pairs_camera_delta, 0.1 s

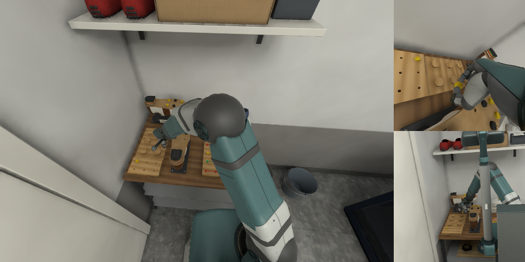R -192 68 823, 0 64 77, -62 -61 50, 6, tips 18 31 107, 18 61 108, 6 44 63. Base. Head 5 50. Camera 813, 0 -64 -77

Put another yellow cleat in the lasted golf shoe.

position x=+45 y=-29 z=+4 rotation rx=+0.0 ry=+3.1 rz=+3.7 grip=-6 thumb thumb_x=+1 thumb_y=+10 thumb_z=-5 index index_x=+2 index_y=-11 index_z=-6 middle middle_x=+0 middle_y=+0 middle_z=+0 | base forward=+0 left=+0 turn_left=+0.0 | head pan=+0.1 tilt=+0.0
